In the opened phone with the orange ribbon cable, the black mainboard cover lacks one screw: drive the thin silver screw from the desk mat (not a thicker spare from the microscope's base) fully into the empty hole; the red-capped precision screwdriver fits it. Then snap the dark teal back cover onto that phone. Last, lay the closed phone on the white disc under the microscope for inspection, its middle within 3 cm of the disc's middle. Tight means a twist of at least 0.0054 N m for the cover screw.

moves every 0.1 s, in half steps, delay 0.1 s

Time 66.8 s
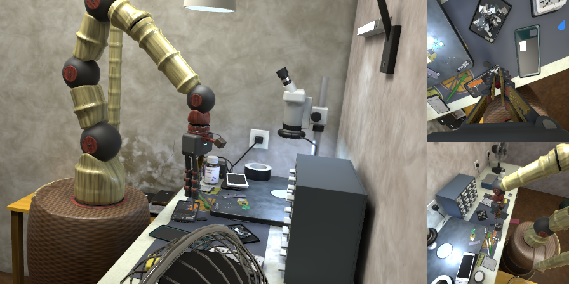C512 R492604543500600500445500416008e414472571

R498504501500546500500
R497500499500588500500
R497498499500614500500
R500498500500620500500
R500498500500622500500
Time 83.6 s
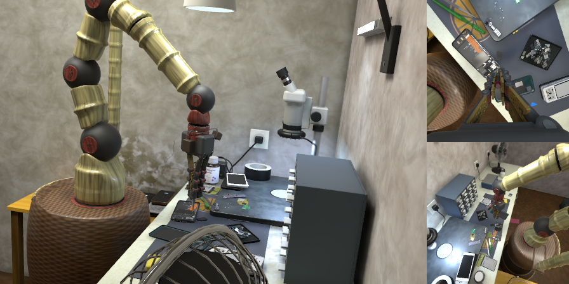C512 R492604543500600500586500449008e414472571

R499498498500386500500
R499498498500386500500
R499498498500386500500
R499496498502388499500
R499496498500410500500
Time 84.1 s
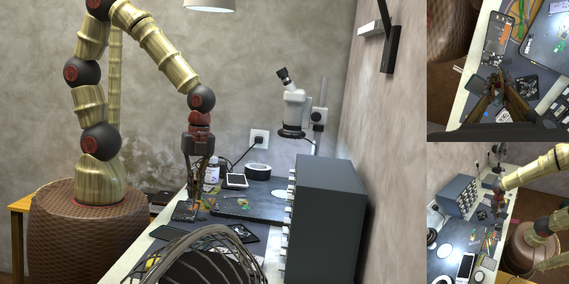C512 R493604543500600500590500543008e415472571

R500496500500452500500
R498498501500484500500
hold
R497498499
hold
R497502499
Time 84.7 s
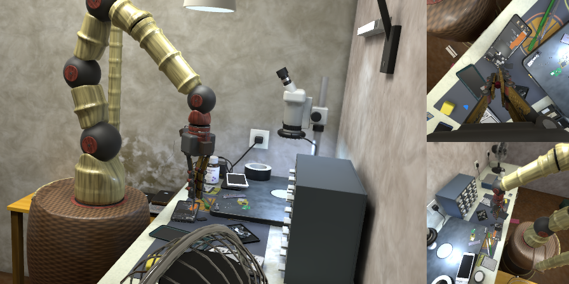C512 R493604543500600500579500561008e415472571

R497508499500508500500
R497508499500544500500
R497502499500584500500
R496502499499608498500
R496502499499614498500
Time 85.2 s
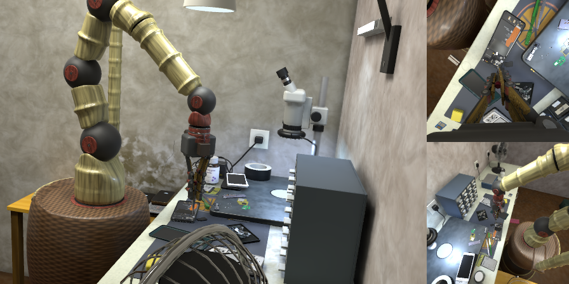C512 R493605542500600500596500529008e416472570

R496502501498616501500
R496502501500616500500
R496502501500614500500
R496502499500614500500
R496502501500616500500
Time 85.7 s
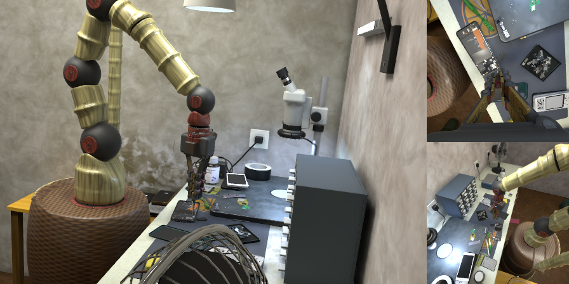C512 R492605543500600500577500437008e415472571

R496502501500616500500
R494502502500616500500
R496502501501608502500
R496502501501572502500
hold
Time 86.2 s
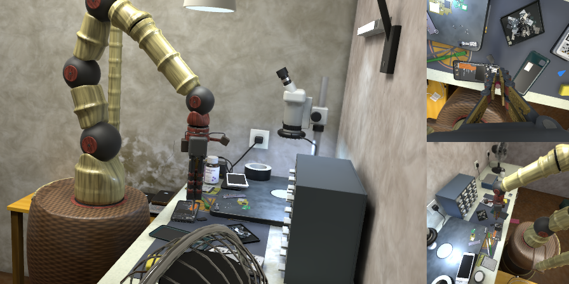C512 R492605543500600500493500400008e415472571

hold
hold
R494494500
R494488500
R496486499
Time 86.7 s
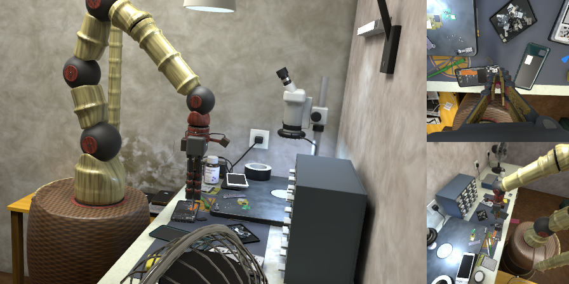C512 R492604543500600500488500401008e414472571

hold
hold
hold
R499490503494458500500
R498482507488416502500
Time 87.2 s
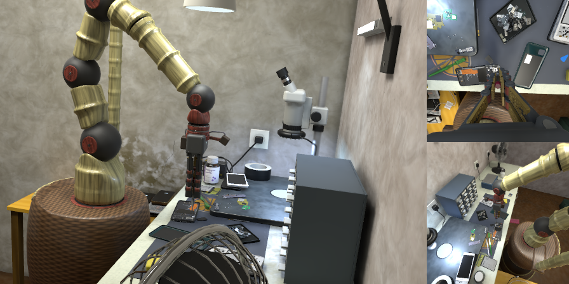C512 R492603543500600499496499400008e413472571

R497480511485392505500
R496484514484390509500
R495488512483390514500
R494490513482392516500
R490494514481392521500
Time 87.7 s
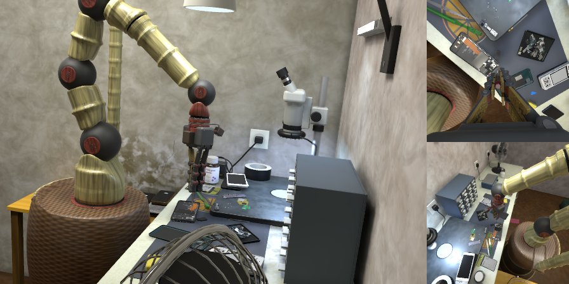C512 R492600546499599483579490439008e408472572

R486496517478394524500
R483498518477394528500
R483498518477396533500
R478500517477398539500
R478504517476400543500
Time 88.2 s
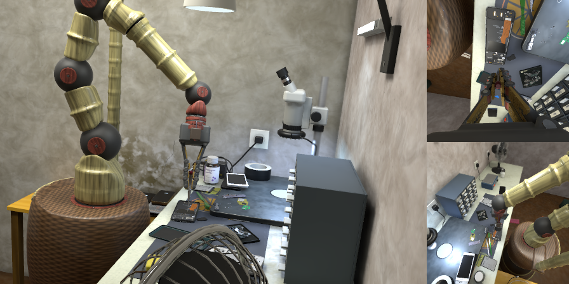C512 R488600551499593462596512526008e407472570

R476508516474402550500
R476510516473404555500
R476510516475406558500
R474512517474410563500
R474514517475414567500
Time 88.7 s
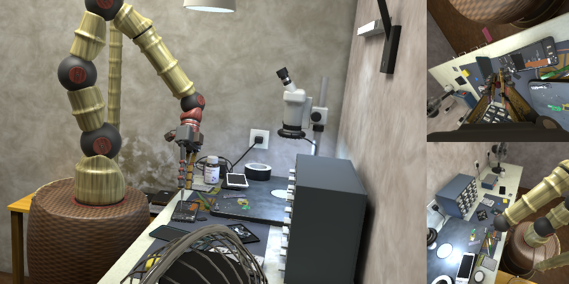C512 R482603556499580440531557576008e417472572

R476518516474418571500
R475520514474422576500
R475520512475424579500
R476522512476428583500
R478522511477432587500
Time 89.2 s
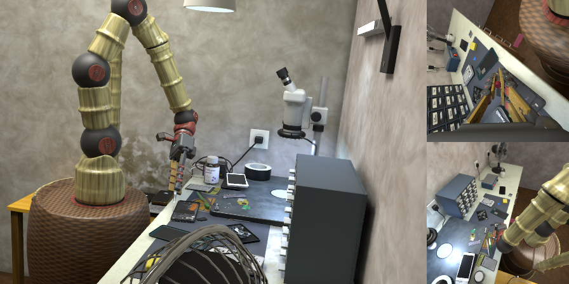C512 R477608560499563422441562551008e434475584

R482524510477438591500
R484522509477442593500
R485524507480444595500
R489524506484448593500
R491524505483458585500
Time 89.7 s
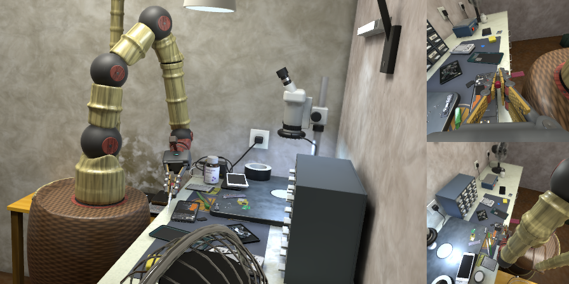C512 R473615562498545411400497501008e451484604

R495522504484470568500
R497524503484482541500
R499526503488492516500
R498516501492498502500
R497504499
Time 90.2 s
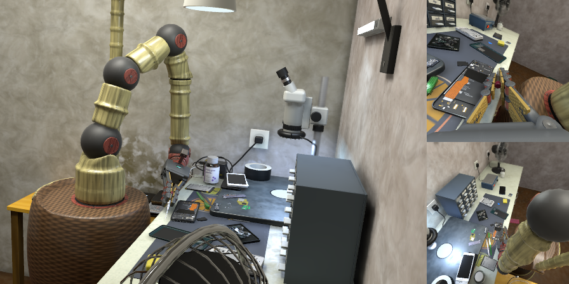C512 R473621563498532405407464489008e461496617

hold
hold
hold
R500500500
R498502501
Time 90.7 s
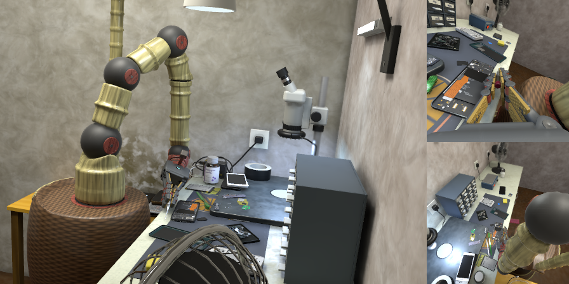C512 R473621563498533406407465489008e461496617

R497504499
R497504499
R497504499
R497504499
R497504499
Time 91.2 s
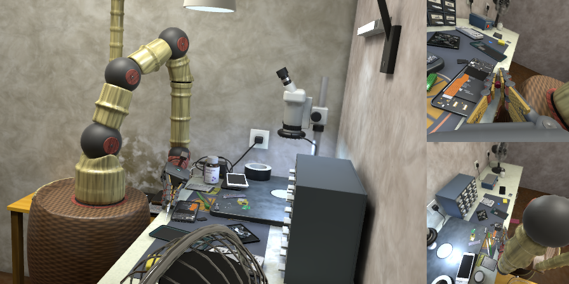C512 R473622563498532405407465490008e462497618

R499496498
hold
hold
hold
hold
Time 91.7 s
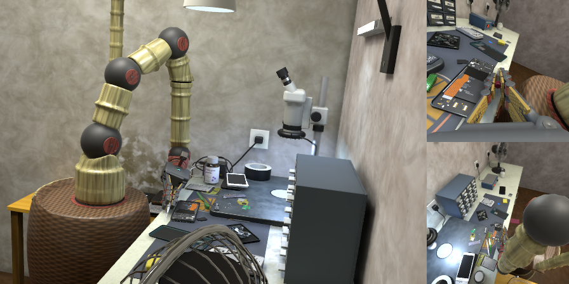C512 R473622563498533406407465489008e462497617

hold
R497498499500500500511
hold
hold
hold
hold
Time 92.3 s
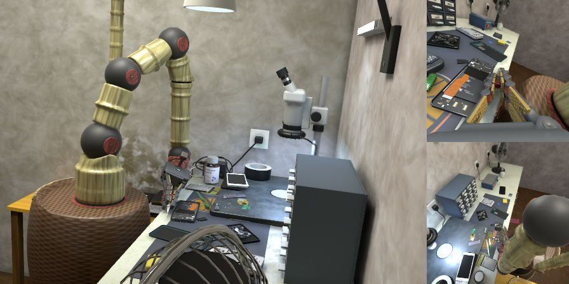C512 R473622563498533406407464489012e462497618

hold
hold
hold
hold
R500498500
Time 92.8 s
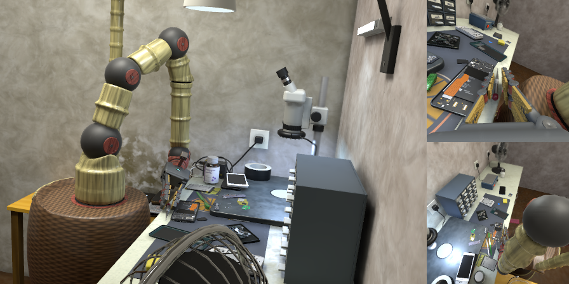C512 R473622563498533406407464489019e462497618

hold
hold
R499496498502500499500
R499496496508500499500
R499496496513502496500
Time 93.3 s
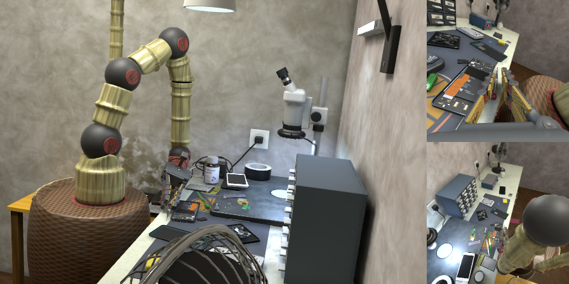C512 R473622563498534406407465489019e462496616

R498494494518504490500
R498494494520506483508
R496492493524510476500
R494494494525514473500
R494492494525516473500
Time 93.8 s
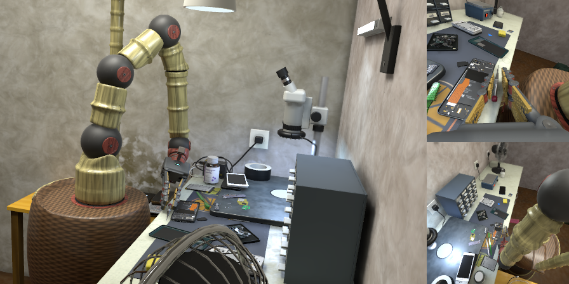C512 R473621562499551414402481490021e453485604

R496494493524516476500
R496494493525512479500
R496496493519508488500
R497496497511504494500
hold
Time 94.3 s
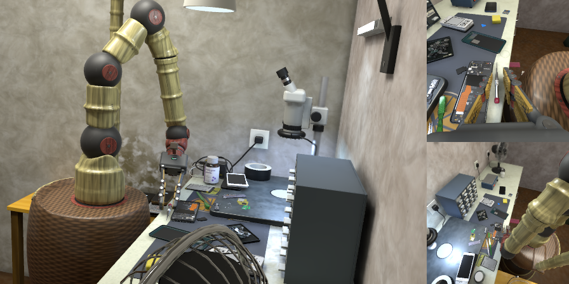C512 R472621560500565424400497498027e443478592

hold
hold
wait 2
R497498497
hold
hold
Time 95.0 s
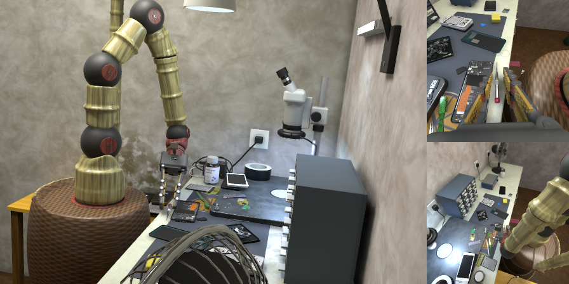C512 R472621560500565424400497498027e443478592

R499496498
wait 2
R497460499500500500540
R497424499503504495540
R497420499510516480540
R497446497518530463540
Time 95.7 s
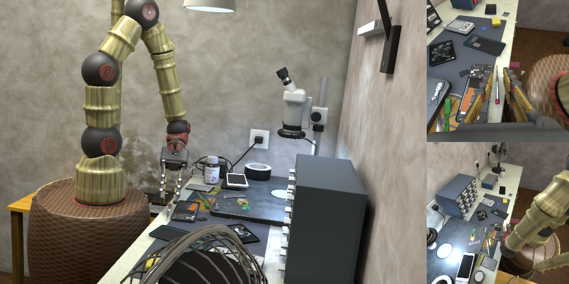C512 R472612560500567425400499499027e431472582

R501472491526546450540
R505488484532558442540
R507496470537568438540
R511498461539574439540
R512496452539574446540
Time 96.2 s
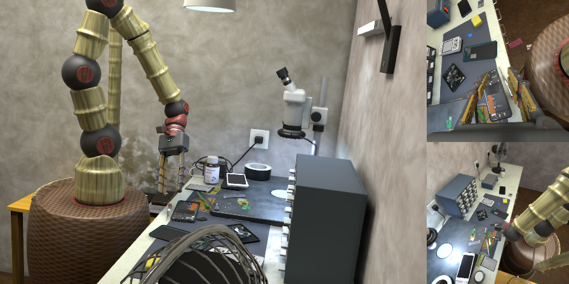C512 R474607556504583444420536548059e406470568

R515496449538570454532
R515496447534566462500
R516498445532562469500
R517498442531558471500
R518498438530556476500
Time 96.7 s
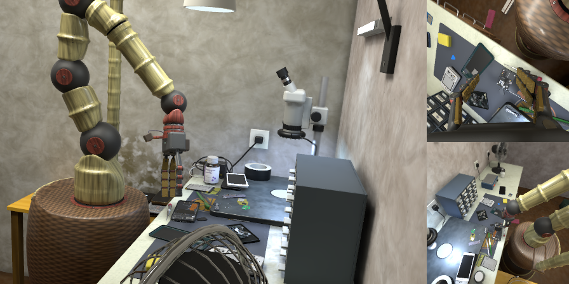C512 R478607543510595469476532592095e395471574

R519498429529556480500
R523496421530558482500
R527498405531558484500
R532498389530556488500
R527500401523544493500
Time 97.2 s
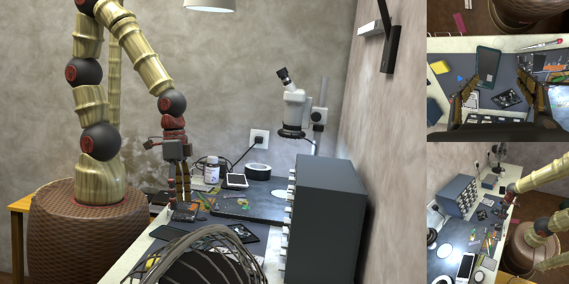C512 R484607524516598490528505596095e412469572

R513500443511522496500
hold
hold
hold
hold
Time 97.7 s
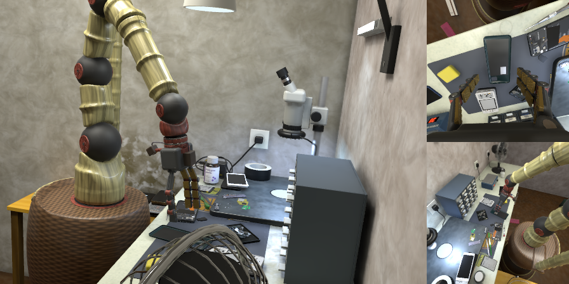C512 R487607513517598495542497591095e417469568

hold
R501498502
R501498504
hold
hold
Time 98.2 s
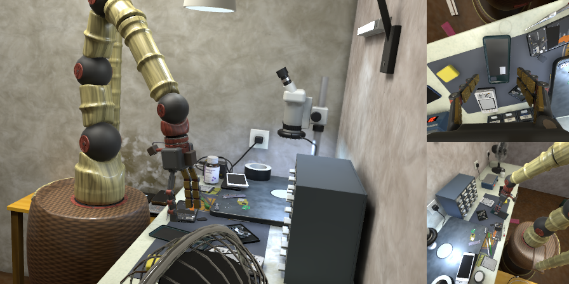C512 R487607514517598495542497591095e418469568

hold
R502528499
R506556498
R508570499
R506560500500498500500
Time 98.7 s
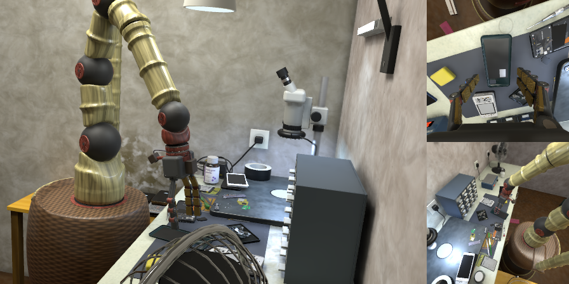C512 R489616514517599495542497591095e424471562

R503546501
R498534501
R498516501
R498504501
hold
